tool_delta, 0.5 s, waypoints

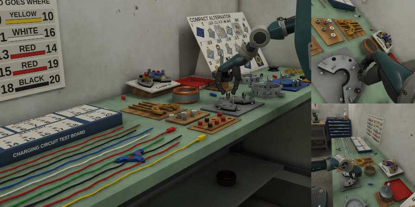R 253 324 1322, 0 100 -1, -94 0 35, 20, tips 15 29 125, 24 64 125, 6 64 126, -10 41 66, -21 40 59. Base. Camera 368, -1 27 96, 100 4 0

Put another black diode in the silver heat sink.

R567505464500500500501i500501500m500501500r500500500l500499501 B500500500
